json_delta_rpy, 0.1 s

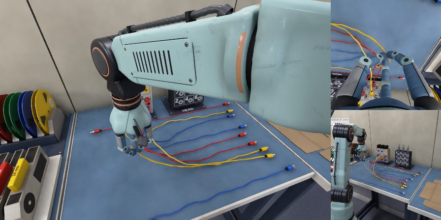R 376 171 132, -1 0 -100, 38 92 -1, 0, tips 0 -7 148, 10 5 149, -5 2 149. Base. Head -18 38. Camera 76 183 488, 75 -24 -62, -31 -95 0

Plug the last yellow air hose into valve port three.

{"arm": {"grip": 0.15}}
